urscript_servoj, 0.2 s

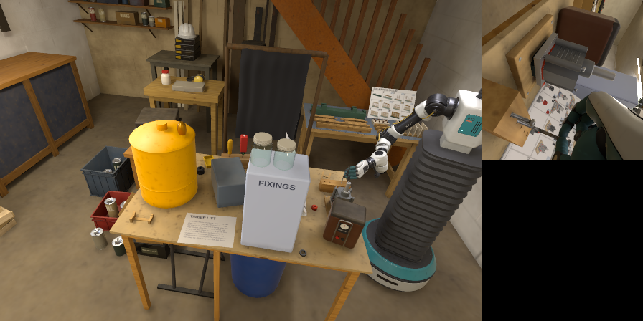R joints -15 30 103 -39 -48 3, 404 -501 128, 16 -89 -42, 98 18 0, 0, tips 18 37 106, 19 51 108, 7 44 64, -9 41 57, -21 40 52. Torso joints 410. Base. Camera 1763 -425 1038, -72 -39 -57, -51 86 5
servoj([-0.2627, 0.5179, 1.7977, -0.6726, -0.8317, 0.0508])
rq_move(255)
set_thumb([0.018, 0.037, 0.106])
set_index([0.019, 0.051, 0.108])
set_middle([0.007, 0.044, 0.064])
set_ring([-0.009, 0.041, 0.057])
set_little([-0.021, 0.040, 0.052])
set_torso([0.410])
set_base([0.000, 0.000, 0.0000])

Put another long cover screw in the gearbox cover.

servoj([-0.2419, 0.5470, 1.8844, -0.5953, -0.9031, -0.0409])
set_thumb([0.018, 0.043, 0.103])
set_index([0.020, 0.046, 0.104])
set_middle([0.007, 0.045, 0.063])
set_ring([-0.010, 0.042, 0.056])
set_little([-0.021, 0.040, 0.051])
set_base([0.000, 0.000, -0.0002])
